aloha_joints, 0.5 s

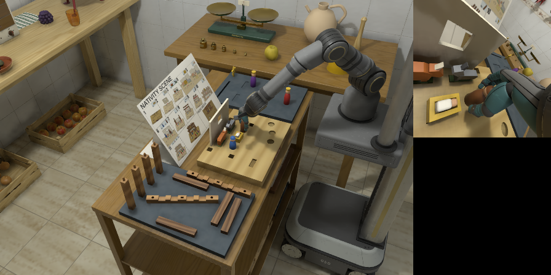R joints -51 40 -15 99 -38 48 117, 468 194 68, 0 1 -100, 64 -77 -1, 40, tips 13 13 105, 18 66 105, 3 65 105. Torso joints 526. Base. Camera 35 1281 1052, 37 -65 -67, -89 -45 -5
[-0.882, 0.705, -0.257, 1.727, -0.658, 0.831, 2.037, 0.49, 0.013, 0.013, 0.105, 0.018, 0.066, 0.105, 0.003, 0.065, 0.105, 0.526, 0.000, 0.000, 0.000]

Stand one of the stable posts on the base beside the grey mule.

[-0.880, 0.602, -0.253, 1.730, -0.640, 0.911, 1.968, 0.49, 0.012, 0.013, 0.105, 0.017, 0.065, 0.105, 0.004, 0.065, 0.105, 0.526, 0.000, 0.000, 0.000]
